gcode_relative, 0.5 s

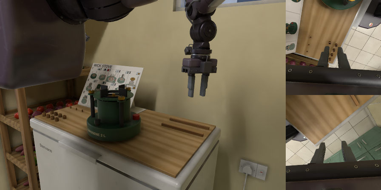R 459 -320 244, -1 1 -100, 74 -67 -1, 39. L 457 278 287, 0 -1 -100, -99 -15 0, 20. Base. Camera -220 -451 407, 86 44 -25, 46 -89 2

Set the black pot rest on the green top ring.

T1 G91 G1 X0.2 Y0.7 Z0.1
T2 G91 G1 X-5.1 Y41.5 Z-22.6 A0.1 B0.0 C3.2 S19.6
